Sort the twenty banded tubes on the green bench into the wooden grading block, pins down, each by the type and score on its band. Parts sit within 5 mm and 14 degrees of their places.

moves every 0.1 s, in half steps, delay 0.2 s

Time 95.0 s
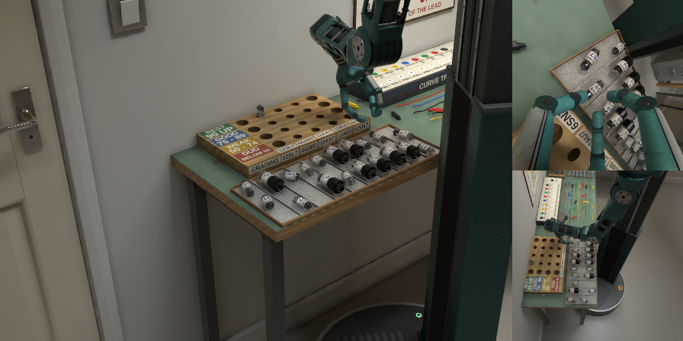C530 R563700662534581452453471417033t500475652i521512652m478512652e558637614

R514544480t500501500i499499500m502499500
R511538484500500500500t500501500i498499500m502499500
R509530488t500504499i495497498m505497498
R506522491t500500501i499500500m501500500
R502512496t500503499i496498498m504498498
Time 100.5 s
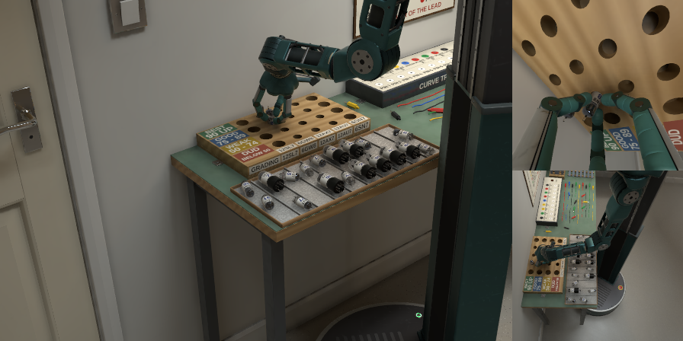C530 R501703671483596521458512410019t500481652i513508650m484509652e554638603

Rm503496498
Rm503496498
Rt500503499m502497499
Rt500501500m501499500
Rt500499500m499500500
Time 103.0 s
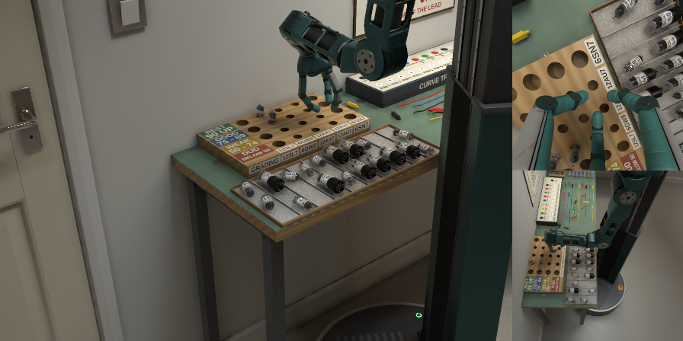C530 R539694667527596491469499405034t500475652i522513652m478513652e558638603

R625520494456488473500
R610522496461490479500
R571522497474492488500
R532518499489496493500
R509510499498498497500
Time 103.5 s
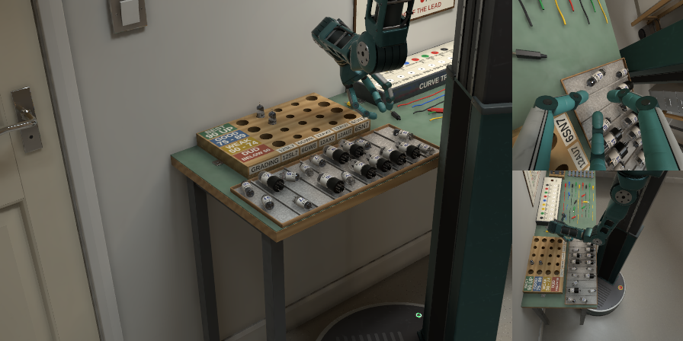C530 R573699664552576461475469408034t500475652i522513652m478513652e559638610

hold
hold
R507518493t500502500i498499500m502499500
R518534487i497499499m502499499
R520540483t500505498i493496497m507496497
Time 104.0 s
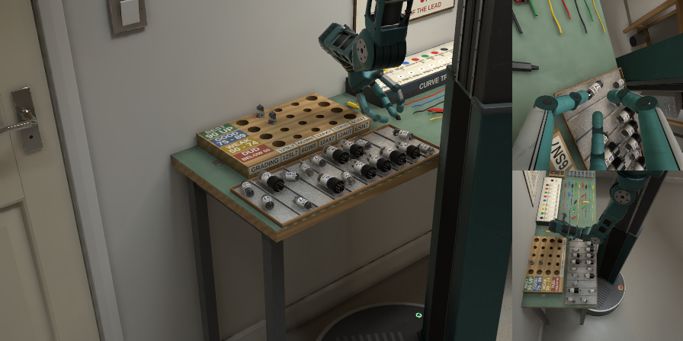C530 R577701664555572458476465409034t500475652i522513652m478513652e560637611

R517536485500500500500t500500501i500500501m500500501
R514528489t500502499i497499499m503498499
R509520492t500499501i502501502m498501502
R504512495
R502504499
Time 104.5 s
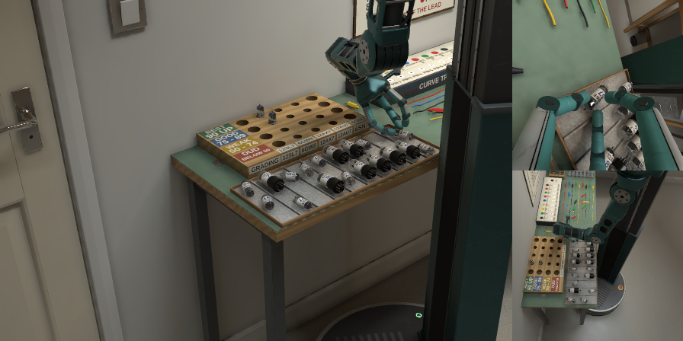C530 R581710661555572457475465410027t500478652i519511652m481511652e561638610

hold
hold
R500502500t500503500i497498500m502499500
R500506500t500505500i495497500m504497500
Rt500505500i495497500
Rt500501499i497499498m501499499
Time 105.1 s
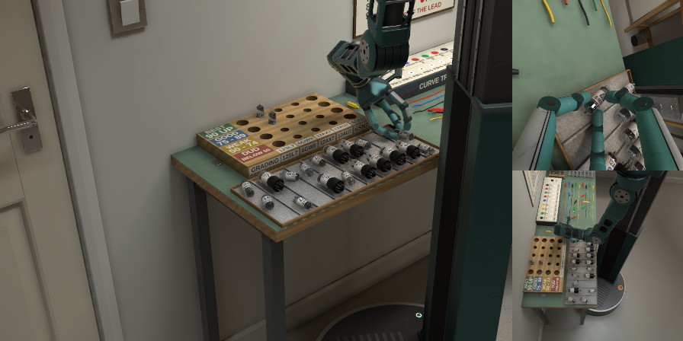C530 R582711660555572458476465409025t500479652i519511653m482510652e561638610

Rt500504498i495497497m505497497
Rt500505497i495497497m506497497
R500494500t500506498
R497482499
R481456500508502502500t500504498m505497498
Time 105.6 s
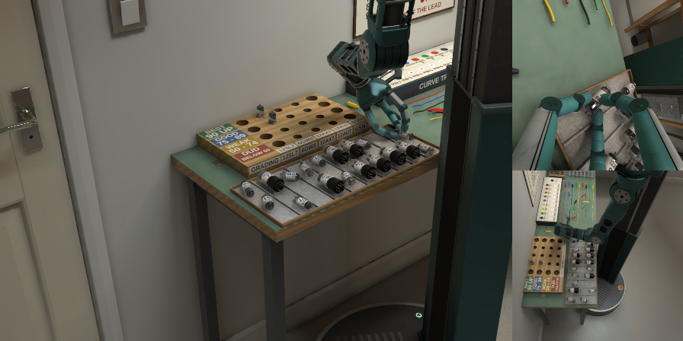C530 R582711660555572458476465409018t500481652i512507650m484509652e561638610

R460436499519504505500t500503499i502501501m503498499
R425438496537506510500
R399452496547508516500
R385464495552510524500i499500500m505497498
R381474497554510531500t500504498
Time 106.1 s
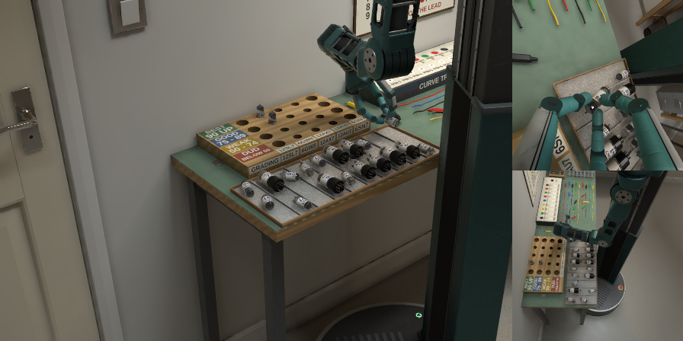C530 R570699660549582471475482405018t500481652i512507651m483510652e562639602

R380482498552508539500t500505498i498499499m507496497
R381486500549506543500t500506498i497498499
R381486500546506549500
R379490501542504554500
R382496502535502558500m507496497
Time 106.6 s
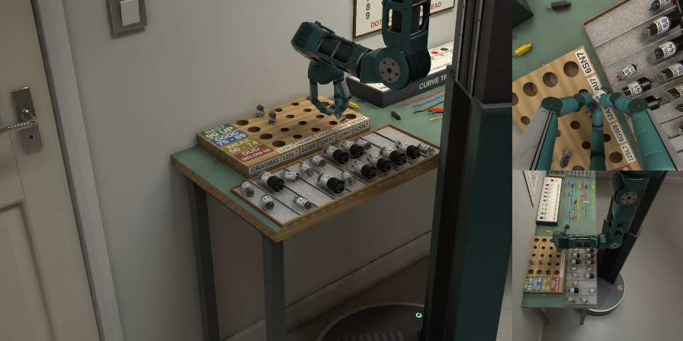C530 R538694661518597512467518407016t500481652i510506650m484509652e568639591

R389500502531498558500
R417510502521498546500
R449520501512498530500
R476518503t500505498i501501500m506496497
R493512500t500504498m505497498
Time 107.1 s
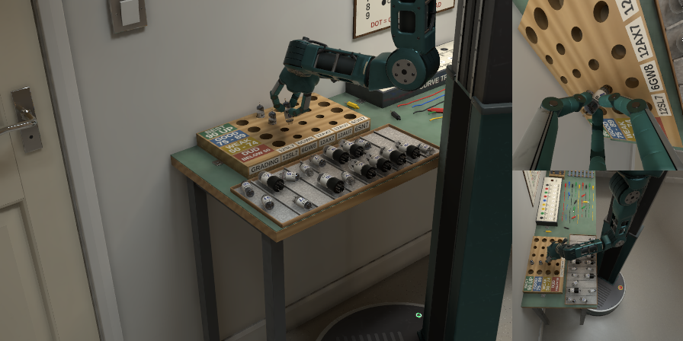C530 R510694661475589538456524413016t500481652i510506650m484509652e572639589

R497506499501500502500t500503499i503502501m504497499
Ri502501501
Rm504497498
hold
hold
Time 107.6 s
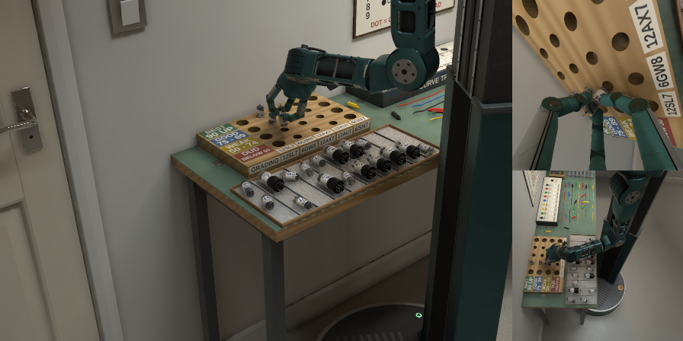C530 R508696662471587539456524414018t500481653i512507651m483510653e572639590

R502508499501500502500
R503516498502498503500
R503516498
R502512499
R497506502
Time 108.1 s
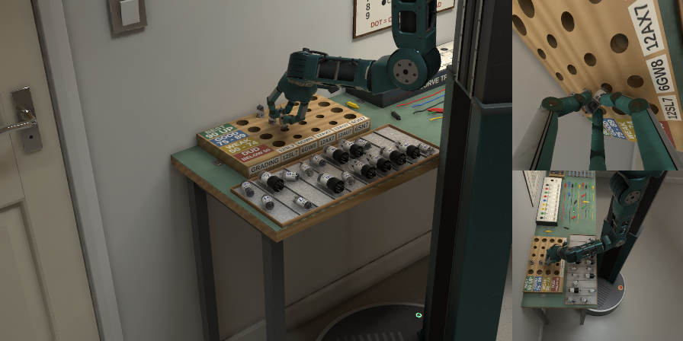C530 R508698661470587540456524413018t500481653i512507651m484509652e573639589

R496504505
R499506503
R502508499
R502510496495502496500
R501512497488502491500
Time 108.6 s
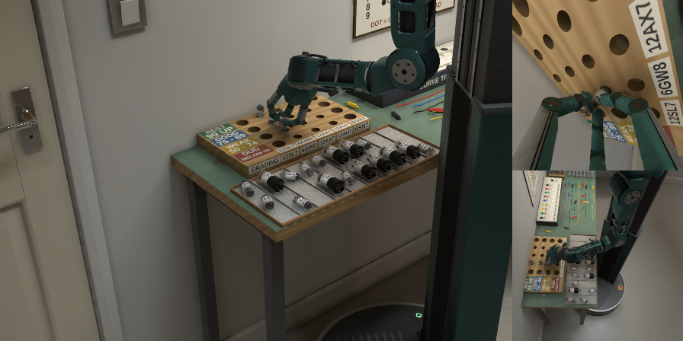C530 R508700662470587539456524413018t500481653i512507651m484509652e572639589

R499514498484500489500
R502512496484500489500
R506506491
R510502489
R508498490
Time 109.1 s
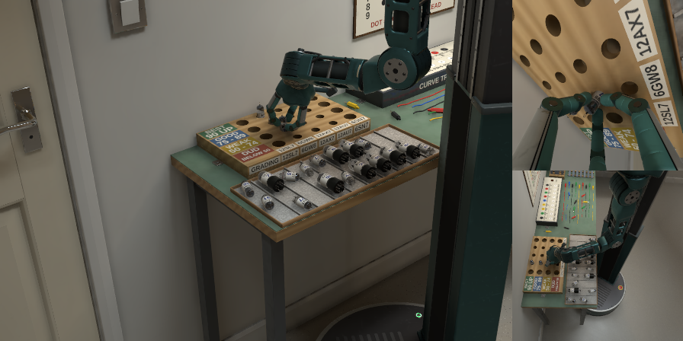C530 R509703661477593530457518412018t500481653i512507651m484509652e568639592

hold
hold
hold
hold
hold
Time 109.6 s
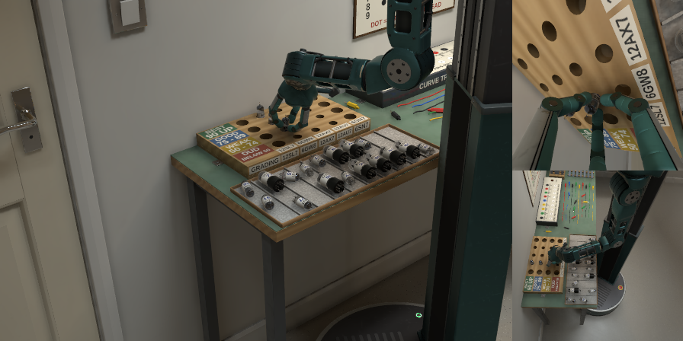C530 R510703659477593530457518412018t500481653i512507651m484509652e570639591

R500500500t500502499m502499499
Rt500501500m501500500
Rt500499500i501501500m499500500
Rt500498500i502501500m499501500
Rt500497500i503502500m498501500
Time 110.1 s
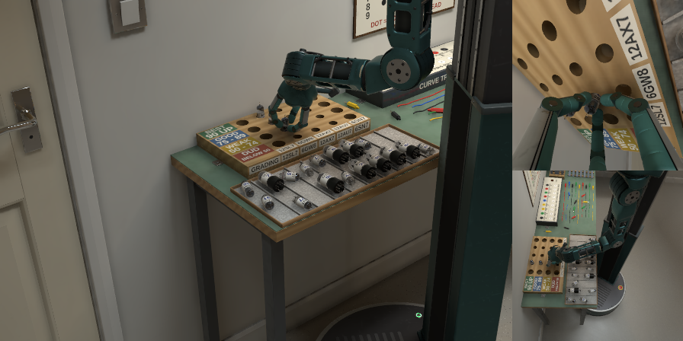C530 R510703659477593530457518412019t500480653i512507651m483510653e570639591

Rt500497500i503502500m497501500
Rt500496500i507504501m496502500
hold
Ri505503501
Ri503502501
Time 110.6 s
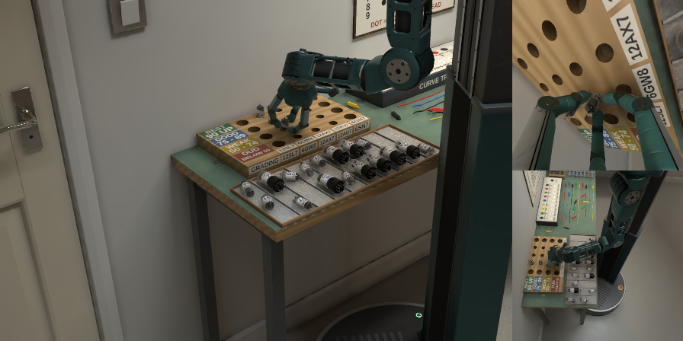C530 R510703659477593530457518412029t500475653i518510651m479512653e570639591

R500496500
R500490500
R502478492496500498500
R505460478489500493500
R513466452475502485500
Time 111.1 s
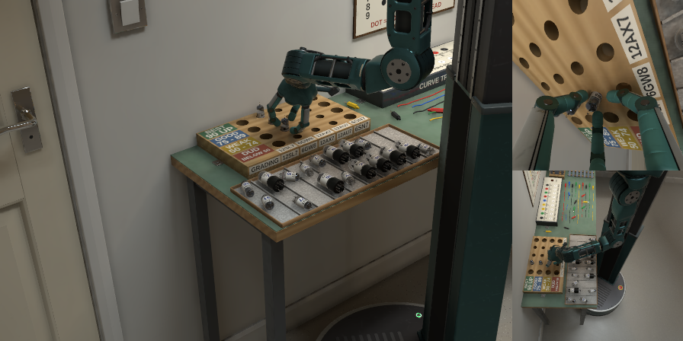C530 R510702659477593530457518411034t500474653i522512652m478513653e570639591

R522494421459500476500
R526516400450498472500
R528522392446496469500
R530516388446494469500
R533506389446490469500
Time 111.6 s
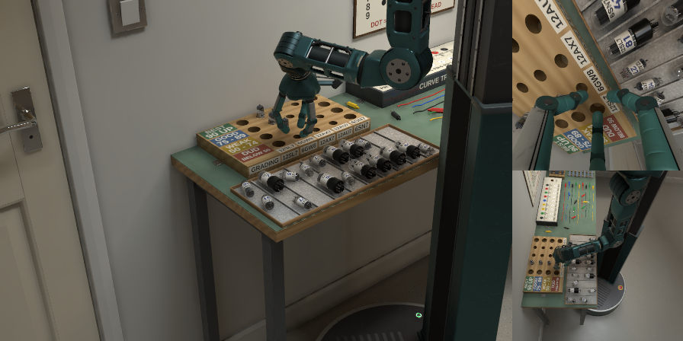C530 R516699640495600500459498409034t500474653i522513652m478513653e569639592

R533496393446488469500
R531490401450486472500
R524492424459490478500
R514502458476494487500
R507506481489498493500
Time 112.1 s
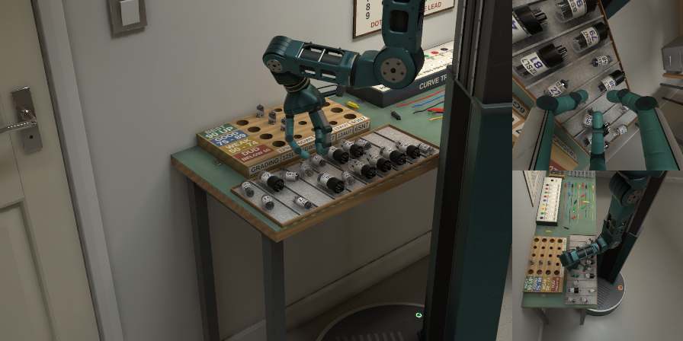C530 R525699611523587458463468413034t500474653i522513652m478513653e566639594

hold
hold
hold
R505520492495506491500t500498499i503502500m497501500
R508538486492512484500
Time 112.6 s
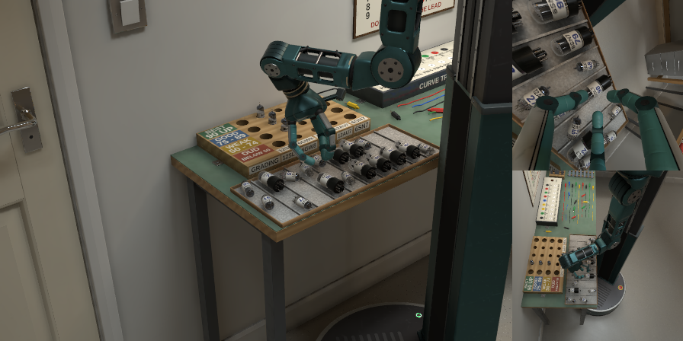C530 R527699607528583451462463415034t500474653i522513652m478513653e564639594

R511542484494510487500t500498500
R510536485
R508528486
R505520490500500500500
hold
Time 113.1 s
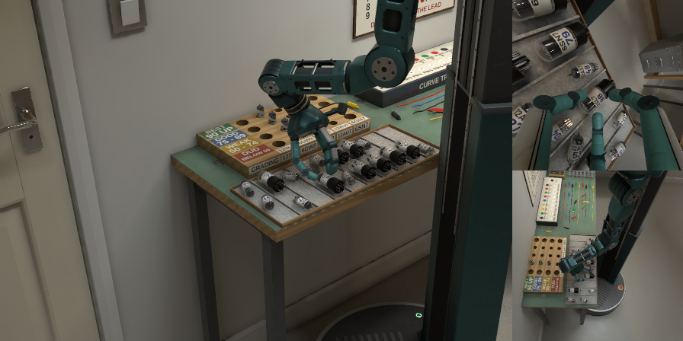C530 R529708603532578446454463419040t500472653i525514652m476514653e562639595

hold
R500502500
Rt500498500
Rt500502500i498499500m503498500
Rt500507501i493496500m508496500
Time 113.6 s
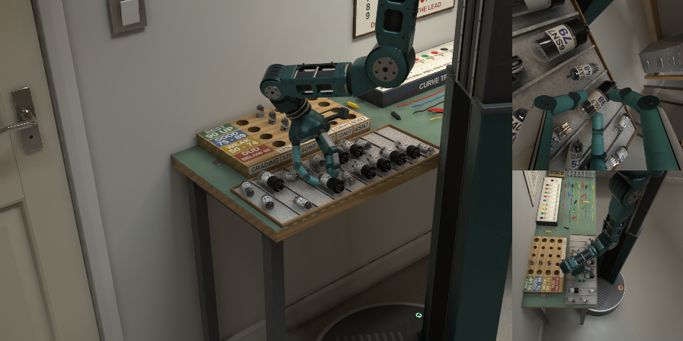C530 R530710602532578446454463419039t500473652i525514652m475514653e562639595

Rt500501500i498499499m502499499
Rt500504498i494496497m506497497
R500502500t500505497i492495496m508496496
Rt500507497i491495497m509495496
Rt500508497i491495497m509494496
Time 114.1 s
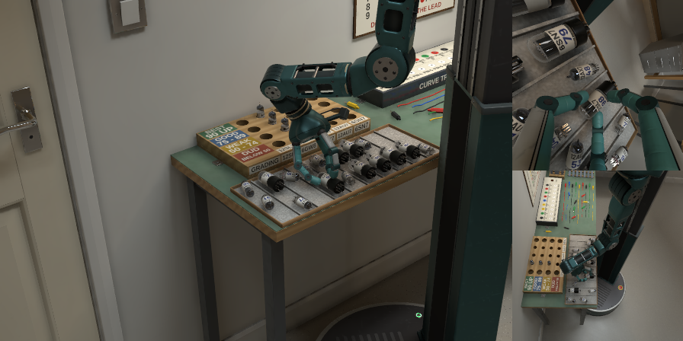C530 R530710602532578446454463419032t500476652i521512652m479512652e562639595

Ri491495497m510494496
Rt500509496i490494496m511493495
R498494501t500510496i489494496m512492495
R498484504502500503500
R492460514511498510500t500511496m513492494
R483440529519496516500t500509496i498499499m510493495
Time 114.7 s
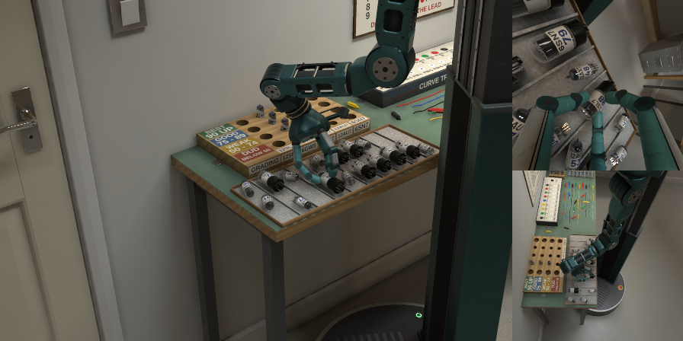C530 R530709603532578446454463419027t500477652i517510650m480512652e562639595

R462438553528500518500t500508497i502501501m509494496
R446450577534506517500t500509496i501500500m510492495
R435462593538508519500t500510496i499499500m511491494
R433472597541506522500t500511496i497498499m512491494
R434480596545504524500m512491494
